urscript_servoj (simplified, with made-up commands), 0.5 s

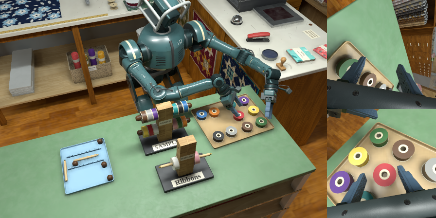R joints 80 -4 -75 74 -127 68 36, 553 178 61, 49 43 -76, 65 -76 0, 69. L joints 68 40 -44 69 -101 63 48, 687 251 104, 61 -48 -63, 25 -64 72, 68. Torso joints 240. Base. Camera 1324 -679 1219, -61 32 -73, 47 88 -1
right: servoj([1.3901, -0.0635, -1.3169, 1.2888, -2.2246, 1.1823, 0.6354])
right: rq_move(96)
left: servoj([1.1885, 0.6946, -0.7755, 1.2082, -1.7560, 1.1068, 0.8318])
left: rq_move(96)
set_torso([0.240])
set_base([0.000, 0.000, 0.0000])

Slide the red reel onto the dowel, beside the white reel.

right: servoj([1.3495, -0.0650, -1.3430, 1.2557, -2.2499, 1.1299, 0.6231])
